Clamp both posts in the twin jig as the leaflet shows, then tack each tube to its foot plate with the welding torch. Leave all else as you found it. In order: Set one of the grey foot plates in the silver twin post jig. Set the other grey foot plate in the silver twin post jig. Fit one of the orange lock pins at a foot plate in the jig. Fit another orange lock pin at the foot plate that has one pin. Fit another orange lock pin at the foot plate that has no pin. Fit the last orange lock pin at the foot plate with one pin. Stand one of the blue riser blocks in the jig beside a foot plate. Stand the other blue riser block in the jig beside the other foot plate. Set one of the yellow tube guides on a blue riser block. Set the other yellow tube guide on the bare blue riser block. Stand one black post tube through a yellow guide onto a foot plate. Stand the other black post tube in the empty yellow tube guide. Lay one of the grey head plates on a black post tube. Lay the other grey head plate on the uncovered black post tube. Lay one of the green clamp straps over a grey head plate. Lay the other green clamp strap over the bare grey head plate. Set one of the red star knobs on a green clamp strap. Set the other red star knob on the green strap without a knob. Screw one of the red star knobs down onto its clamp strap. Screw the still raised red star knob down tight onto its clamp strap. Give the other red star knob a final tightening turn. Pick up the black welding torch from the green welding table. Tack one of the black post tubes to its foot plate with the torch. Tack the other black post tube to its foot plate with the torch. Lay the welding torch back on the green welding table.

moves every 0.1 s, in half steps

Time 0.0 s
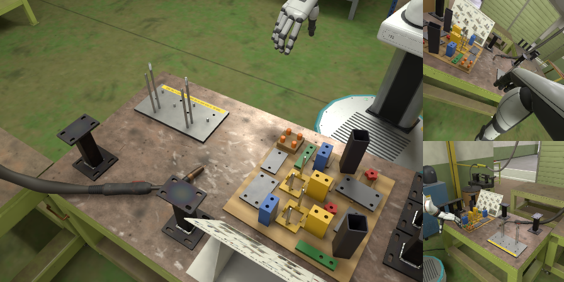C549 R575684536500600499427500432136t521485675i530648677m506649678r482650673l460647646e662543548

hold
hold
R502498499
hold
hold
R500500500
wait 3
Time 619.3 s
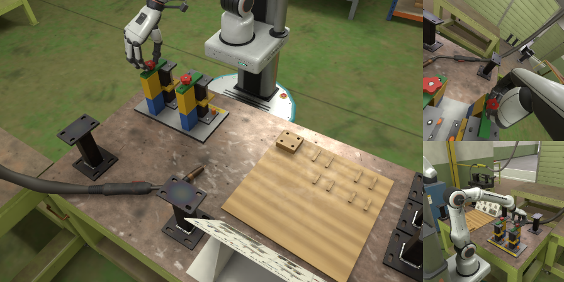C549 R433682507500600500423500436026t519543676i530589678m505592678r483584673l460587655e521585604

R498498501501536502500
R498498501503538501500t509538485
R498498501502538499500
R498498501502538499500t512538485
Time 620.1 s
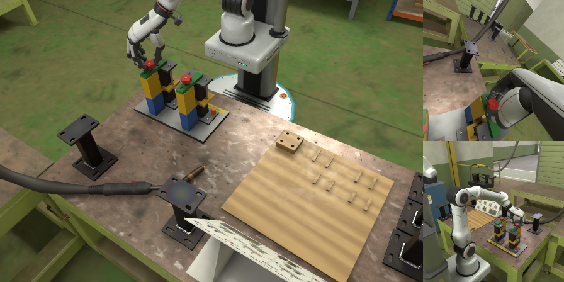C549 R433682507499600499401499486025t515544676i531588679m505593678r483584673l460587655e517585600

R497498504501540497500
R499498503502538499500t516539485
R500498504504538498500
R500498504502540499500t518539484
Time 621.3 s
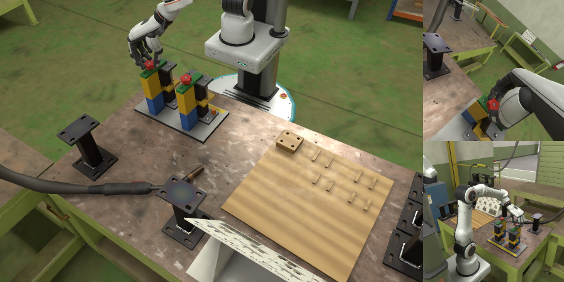C549 R432682506499600499405499530025t513544675i532588678m505593678r483584673l460587655e511586588

R503498505501490497500t500499500i500501500m500501500r500501500l500501500
R503500505501486497500t500499500i499502500m500502500r500502500l500502500
R503500505502488499500t500499500i499502500m500502500r500503500l500503500
R503500505500494500500t500498500i500503500m500503500r500503500l500503500
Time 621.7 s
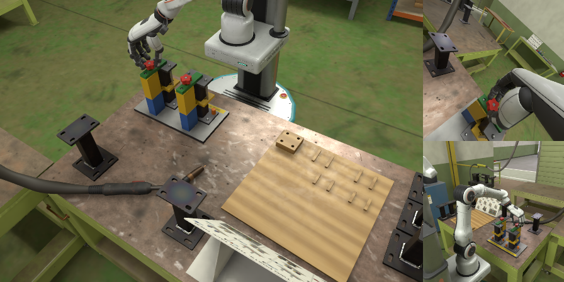C549 R432682506499600500402499521030t513541676i532590679m505595679r482586673l460589655e512586590

Rt503492500i499509500m500507500r500512500l500511500
Rt506490501i499513499m500509500r500513500l501513500
Rt507493501i498511499m501505500r500512500l501513500
Ri498504499m501500499
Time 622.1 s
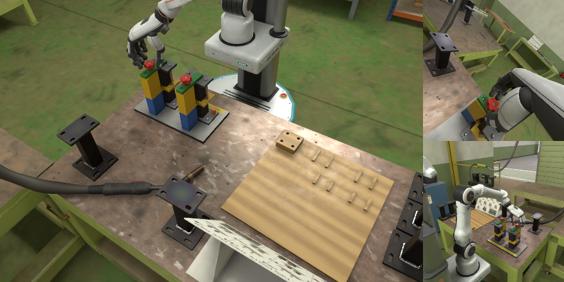C549 R433682507499600500402499520050t518532677i531603678m505604679r482599673l461602655e513586591

Rt503500500i499499500
hold
Ri500498500m500499500
Ri500499500
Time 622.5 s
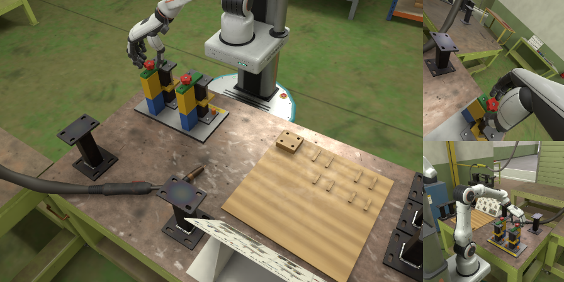C549 R433682507499600500402499520048t521532677i530602678m506602678r482602673l461605655e513586591

hold
hold
hold
hold
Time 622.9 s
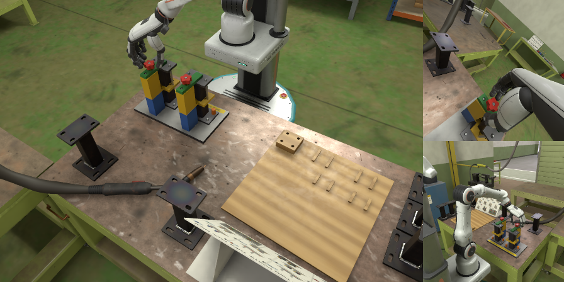C549 R433683507499600500402499520048t521532677i530601678m506601678r482602673l461605655e513586591

hold
hold
hold
hold
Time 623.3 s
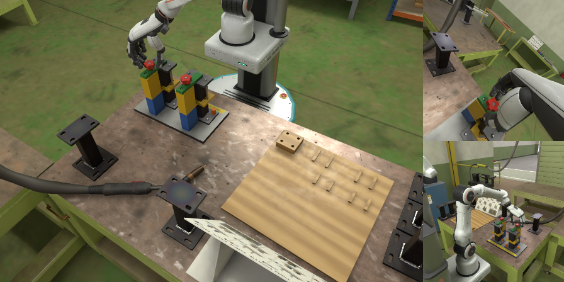C549 R433683507499600500402499520048t521532677i530601678m506601678r482602673l461605655e513586591

R499478503t500494500i500506500m500506500r500506500l500506500
R499458498500498500500t500491500i500509500m500509500r500509500l500509500
R493448486500490500500
R488454470502480499500
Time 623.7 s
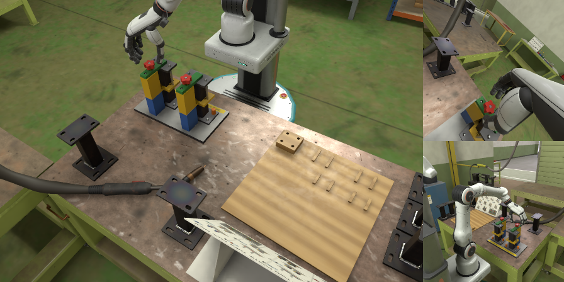C549 R432675505499600500402499517064t521524677i530609678m506609678r482610673l461613656e513585592

R482462455502470499500
R481474443502464499500
R479490435500462500500
R480506427497462499500
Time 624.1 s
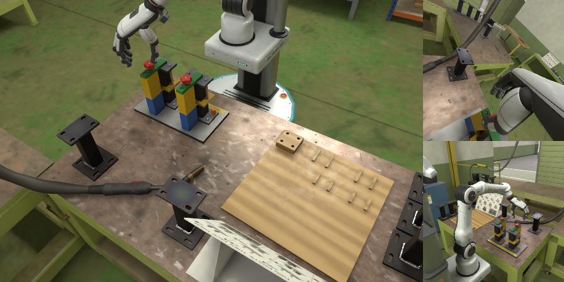C549 R428670493500600502400500492066t521523677i530610678m506610678r482610673l461614655e510586588

R480518423497462499500
R479524421497462499500
R478530419495462498500
R479532421495462498500
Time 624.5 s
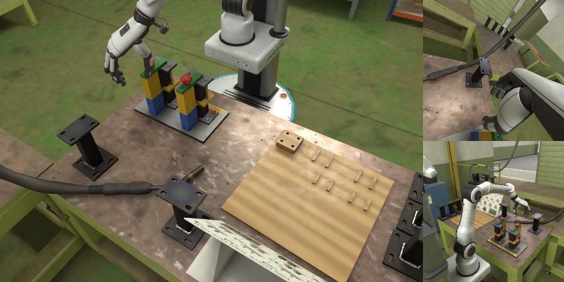C549 R424675476501600503407502464066t521523677i530610678m506610678r482610673l461614655e504589578

R482534422495462498500
R482538422495462498500
R480544423496464500500
R480550423497464499500
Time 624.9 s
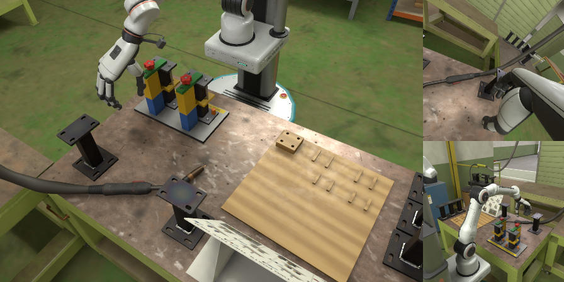C549 R420683458502600503421504439066t521523677i530610678m506610678r482611673l461614655e496596566

R484556423496462500500
R485560425494462501500
R486566427495462503500
R488568426495464503500
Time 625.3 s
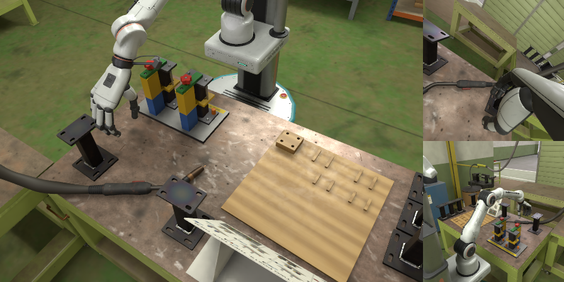C549 R417696441501600504442504418066t521523677i530610678m506610678r482611673l461614655e486607553

R489570427493464504500
R490570429491464504500
R491574431492464506500
R492572435492466506500
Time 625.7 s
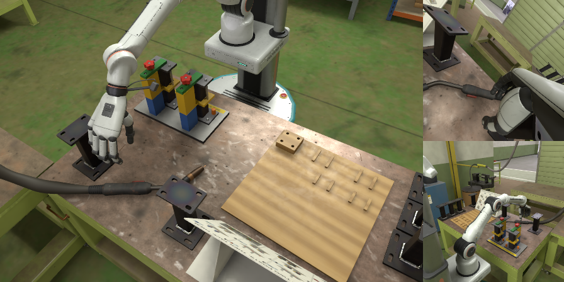C549 R415711425497600502467501406066t521523677i530610678m506610678r482611673l461614655e478623541

R494566443491470504500
R495558453493476504500
R497544475495486503500
R500532491
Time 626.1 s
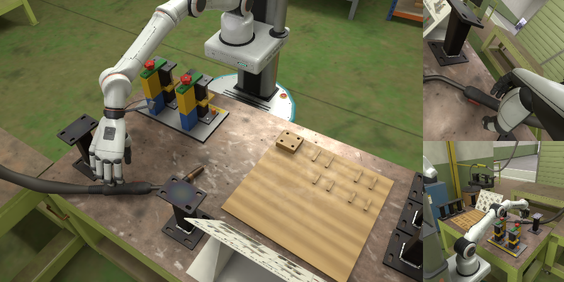C549 R414724415494600499485498401066t521523677i530610678m506610678r482611673l461614655e473639534

R499516498
R500506500497500499500
hold
hold
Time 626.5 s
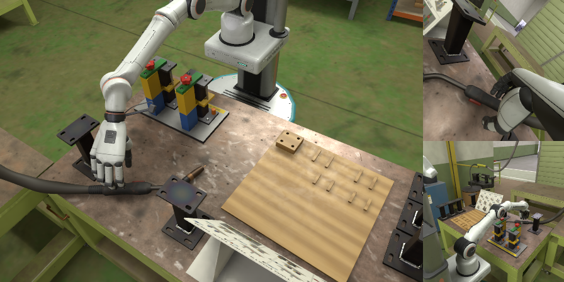C549 R414726415494600497485497401066t521523677i530610678m506610678r482611673l461614655e473640534

hold
hold
hold
R502496504
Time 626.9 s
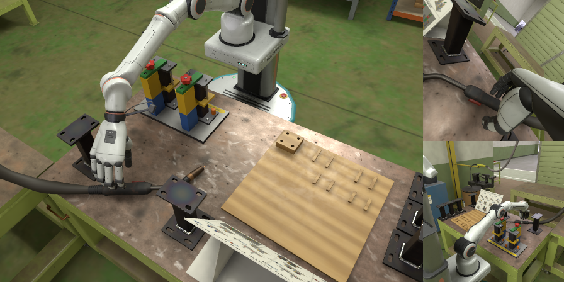C549 R414726415494600497485496401066t521523677i530610678m506610678r482611673l461614655e473640534

hold
hold
hold
hold
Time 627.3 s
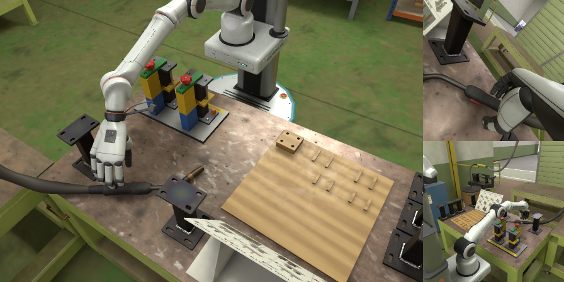C549 R414726415494600497485496401066t521523677i530610678m506610678r482611673l461614655e473639534

hold
hold
hold
hold
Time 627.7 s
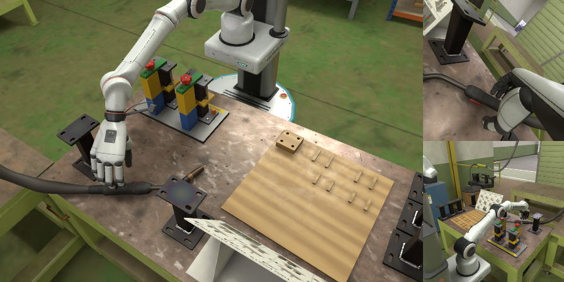C549 R414726415494600497485496401066t521523677i530610678m506610678r482611673l461614655e473639534

hold
hold
hold
hold
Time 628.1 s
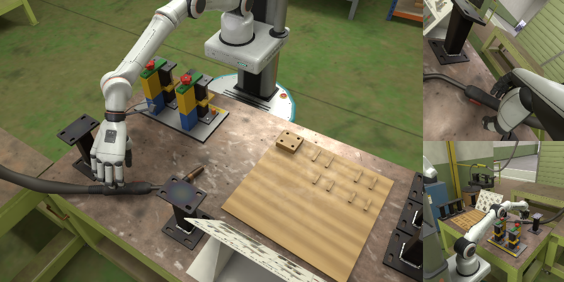C549 R414726415494600497485496401066t521523677i530610678m506610678r482611673l461614655e473639534

hold
hold
hold
hold
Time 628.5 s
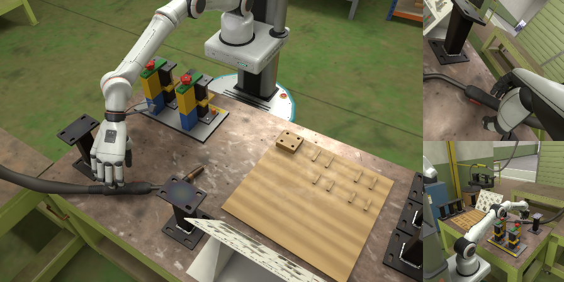C549 R414726415494600497485496401066t521523677i530610678m506610678r482611673l461614655e473639534

hold
hold
hold
hold
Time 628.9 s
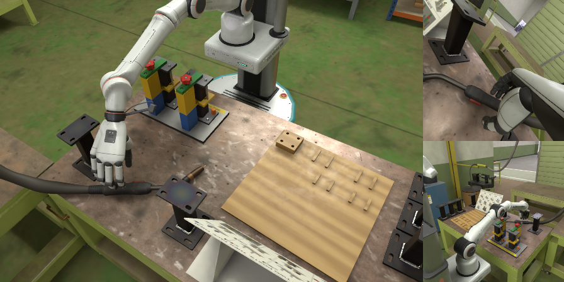C549 R414726415494600497485496401066t521523677i530610678m506610678r482611673l461614655e473639534

hold
hold
hold
R496506491501500502500
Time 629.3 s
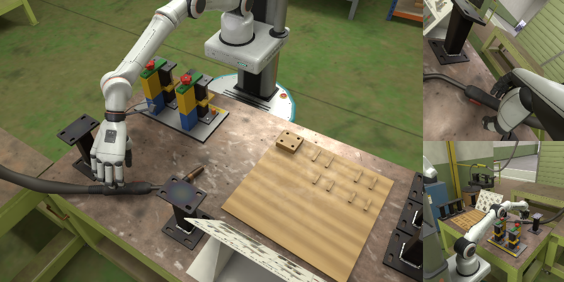C549 R414726415494600497485496401066t521523677i530610678m506610678r482611673l461614655e473639534

R491516478500500504500
R490526465501500506500
R489528463501498506500
R492532475500498504500
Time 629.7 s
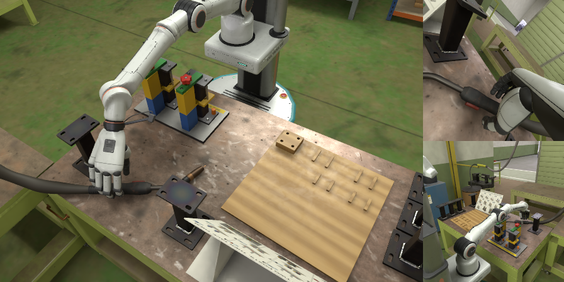C549 R412730409491600498486497401066t521523677i530610678m506610678r482611673l461614655e472653529

R495534489
R498528496
R500522500
R501510502
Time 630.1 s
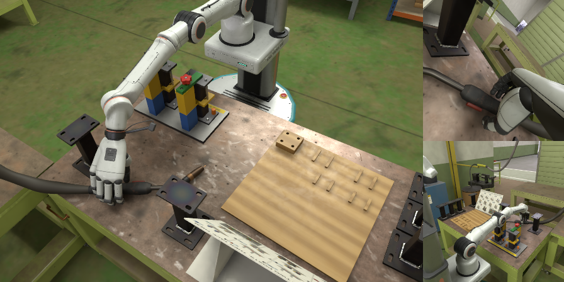C549 R411737406490599498486497401066t521523676i530610678m506610678r482611673l461614655e472660528

Rt501500500
hold
hold
Rt501505500i500495500m500495500r500495500l500497500
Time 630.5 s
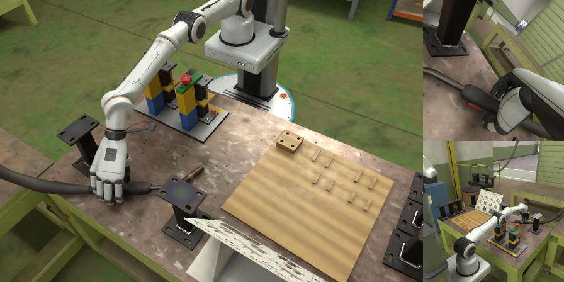C549 R411738406490599498486497401066t521523676i530610678m506610678r482611673l461614655e472660528

R501506502498500501500
Ri500495500m500495500r500495500l500497500
Ri500495500m500495500r500495500l500497500
Rt501505500i500495500m500495500r500495500l500497500
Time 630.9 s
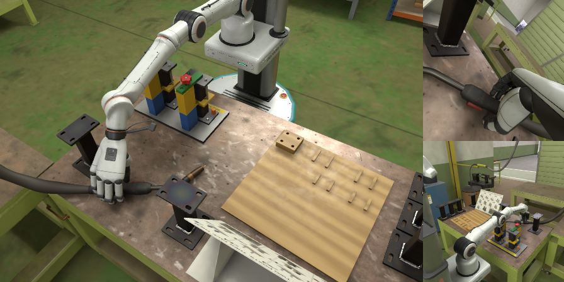C549 R411738407490599498486497401058t521524676i530604678m506604678r482604673l461610655e472660528

Ri500495500m500495500r500495500l500497500
Ri500495500m500495500r500495500l500497500
Rt501506500i500495500m500495500r500495500l500497500
Ri500495500m500495500r500500499l500496500
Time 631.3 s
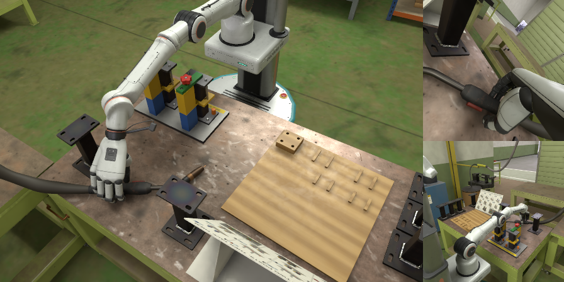C549 R411737407490599498486497401050t521526677i530597678m506597678r482599673l461606655e472660528

Rt501506500i500495500m500495500r500501499l500496500
R499506503t501507500i500495500m499500500l500496500
Ri500495500m500501500l500496500
Rt501507500i500495500l500495500
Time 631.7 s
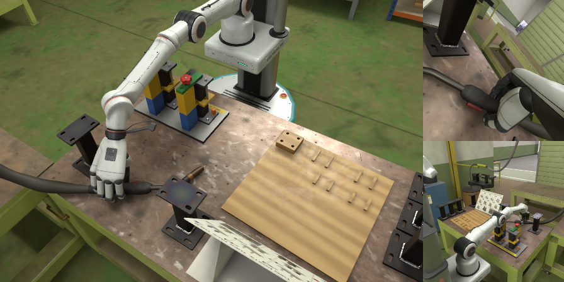C549 R411737407490599498486497401043t521530677i530591678m505596678r482600672l461601655e472660528

Rt500507500i499500500l500495500
Rt500508500i500501500l500495500
Rt501508500l500494500
Rt501508500l500494500
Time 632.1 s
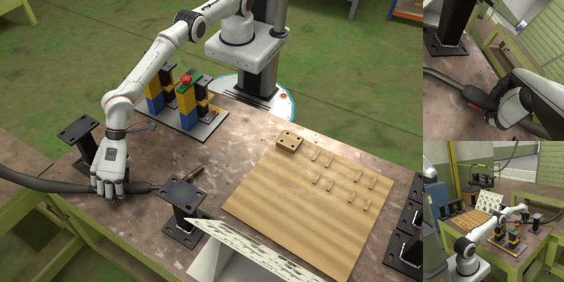C549 R411737407490599498486497401038t520535677i530592678m506597678r482600672l461594655e472659528

Rt501504500l500494500
Rt502516496i500491498m500495499r500499500l500499500
Rt503531490i499483495m500491497r500497500
Rt505544483i499477492m500488495r500496499
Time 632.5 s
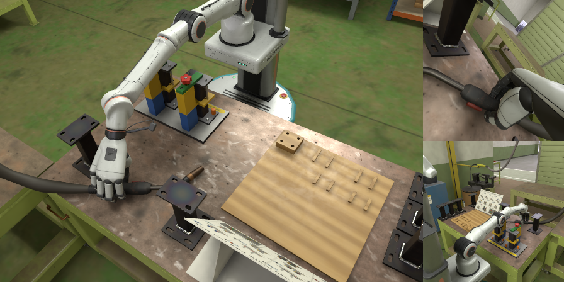C549 R411737407490599498486497401034t521538677i530590678m506596678r482600672l461590655e472659528

Rt505543484r500495499l500500499
Ri499477492m500487496l500498499
hold
Rl501500500
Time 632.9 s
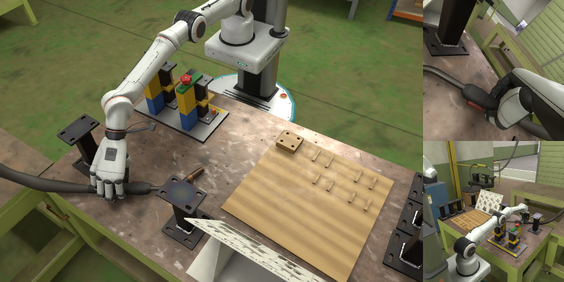C549 R411738407490599498486497401032t521539676i530591678m505595678r482599672l460590655e472659528

hold
hold
hold
hold
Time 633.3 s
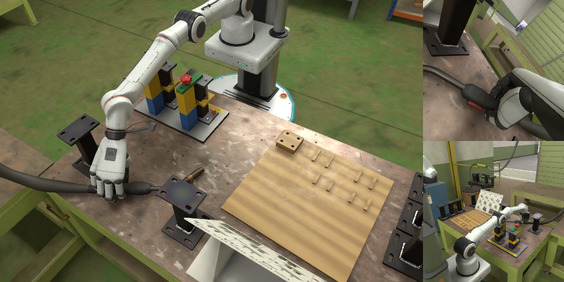C549 R411738407490599498487497401032t521539676i530591678m505595678r482599672l461590655e472659528

hold
hold
hold
hold
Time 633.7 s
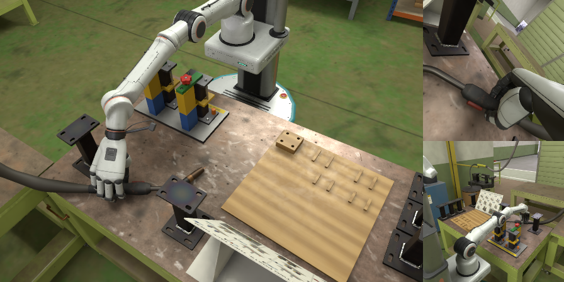C549 R411738407490599498487497401032t521539676i530591678m505595678r482599672l461590655e472659528

hold
R505504502499500498500
R512502507500496496500
R521498512500494491500
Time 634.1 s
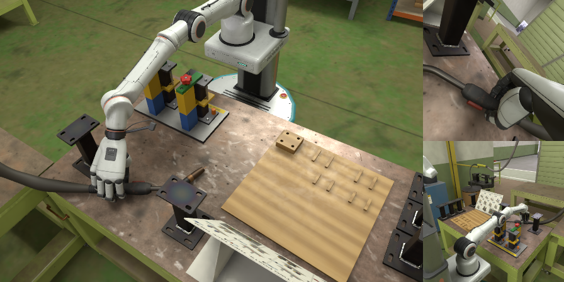C549 R412738407491600498488497401032t521540676i530591678m505596678r482599672l461590655e471659528

R525496514501492488500
R525494514501490488500t503541485i498475491m501487495r501495499
R525492514501490488500
R526488516502492486500
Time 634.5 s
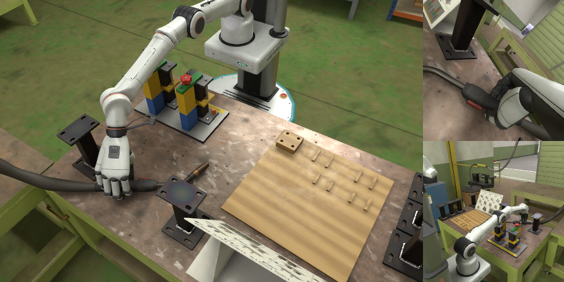C549 R417737410497600499495499400032t522540677i529591678m505595678r482598672l462589654e471655529

R524488517502492486500
R524490517501492484500
R526490516503492483500
R527490518502492481500
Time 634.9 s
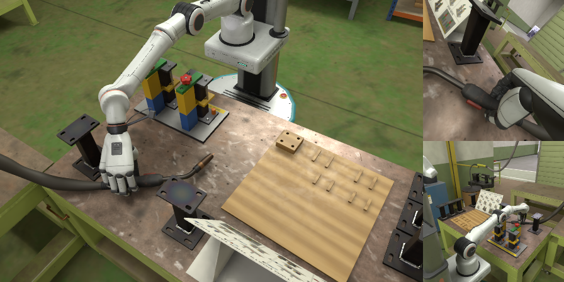C549 R421736412503600500500500400032t522540677i529592678m505595678r483597672l462589654e470653530

R530492521503494479500t501541485l499501501
R534494523502498477500t500537487i500476492m501489496r500497500
R536494523502498477500t501541485i500474491m501488496
R536496523504498476500l500498500
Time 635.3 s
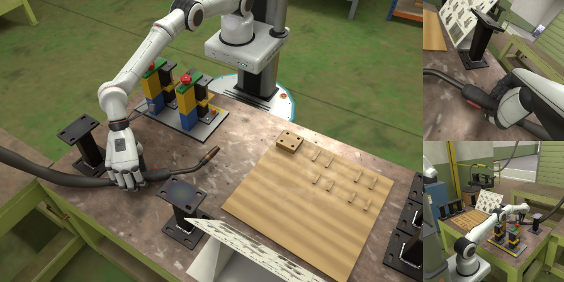C549 R429734416514599502505501400032t522539677i529592679m506594677r483596672l461592655e470649532

R534496523504498476500r500497499
R533492522502500477500t500541485m500490497l502496499
R530488521502500477500
R532490520503498474500
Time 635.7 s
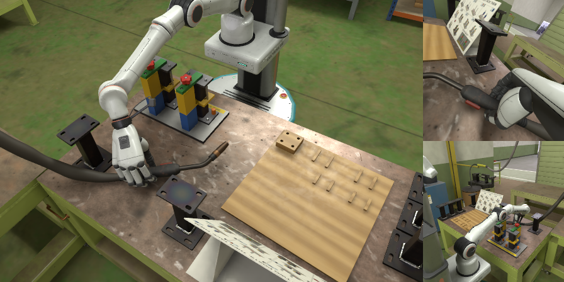C549 R436733421527596503506502400032t522539677i529592679m506593677r482595671l460592655e470646533

R530494521503498474500
R528494520502498477500t499541485r500499500l503498500
R526492516503500479500
R523492515504500480500
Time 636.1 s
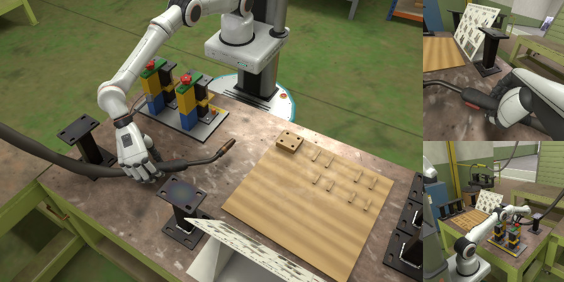C549 R443732424540591505507503400031t521540676i529592679m505592677r483594671l461594655e468647534

R523494515504498480500m501492498r500498500
R521494516502498481500
R522494514502498481500
R522494514502498481500t506539486r500498500l500498499
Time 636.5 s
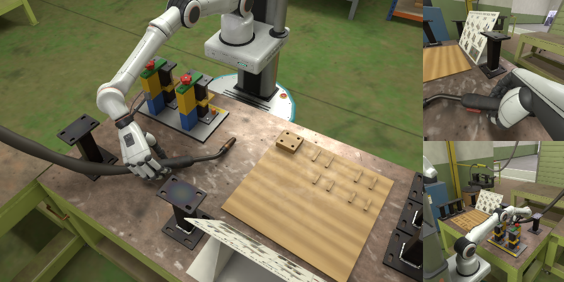C549 R448732427551586508509504400029t515541676i529592679m506592677r483592671l462592655e467648534

R523494515502498481500
R521494516501498484500t510538487i499473490r500498500
R517494512502498486500t512542484i499474491m500489496r500498500l499500500
R513492509501498488500
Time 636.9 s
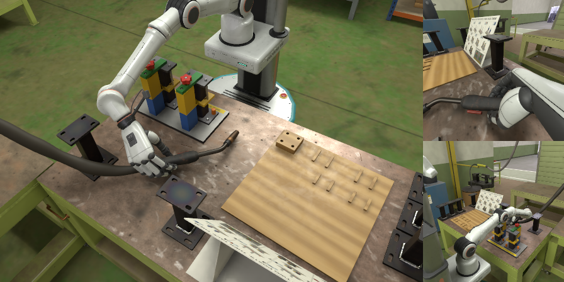C549 R452731430560580509510503401028t514542676i529592679m506592677r483590671l462591654e466649534

hold
R504496505502500495500r500498500
hold
hold
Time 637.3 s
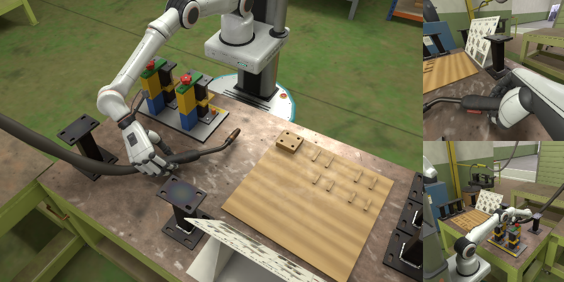C549 R453731431561579509510504401028t514542676i529592679m506592677r483588671l461591654e466649535

Ri500473491m500491501r500487497l501488498
Rm500484493r500484493l502486496
Ri499473491r501485493l503486496
Rt509543484m501489493r502485492l504487495
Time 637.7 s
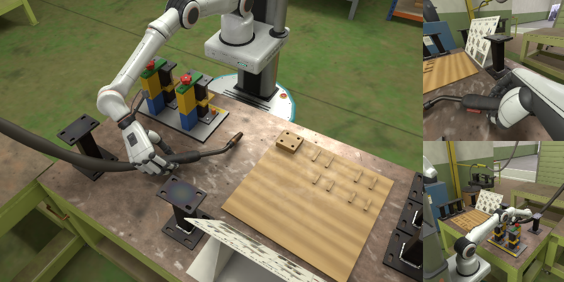C549 R453730431561579509510504401027t516541676i531592679m505588678r482578668l462581652e466649534

R501496502t508543484m501491495r502486492l505488494
Rt507544483r502486491l505488494
Rm500492497r502486491l505489493
Rt505544483r502487491l505489493
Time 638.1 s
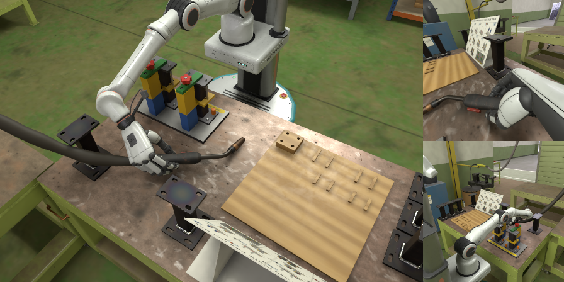C549 R453730431562577510511504401027t519541676i529592679m505586676r483567662l467567646e466650534

Rt504543483r503487491l505489493
hold
hold
R500482500
